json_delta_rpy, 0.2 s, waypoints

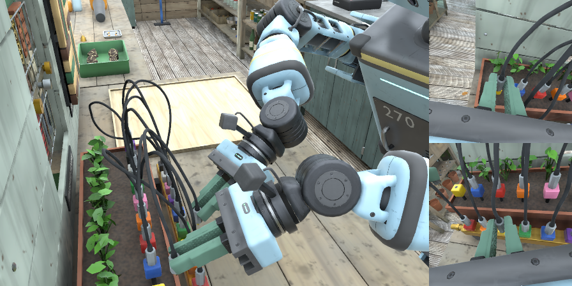R 730 48 147, 84 9 -54, 11 -99 0, 13. L 820 167 195, 85 -28 -45, -31 -95 0, 13. Base. Camera 945 494 577, -40 -75 -52, -88 47 0

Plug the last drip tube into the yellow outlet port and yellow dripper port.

{"right": {"position": {"x": 15.5, "y": 1.9, "z": -14.3}, "rotation": {"roll": 0.9, "pitch": -1.6, "yaw": -1.5}, "grip": 0.00}, "left": {"position": {"x": 19.0, "y": -6.9, "z": -12.0}, "rotation": {"roll": 0.1, "pitch": -0.2, "yaw": 0.1}, "grip": 0.00}}
